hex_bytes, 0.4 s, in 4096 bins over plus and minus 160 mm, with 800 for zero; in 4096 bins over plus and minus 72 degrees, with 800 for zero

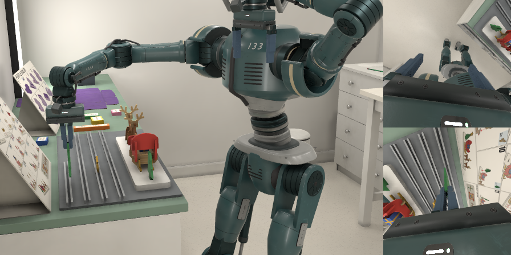R -383 472 1487, 0 100 0, -98 0 -20, 5. L 160 189 1352, 0 100 0, -62 0 78, 110. Base. Camera 620, 0 27 96, 100 1 0

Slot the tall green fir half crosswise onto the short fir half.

88B4205D98097FCB0DFFF800800800800800800000800800800
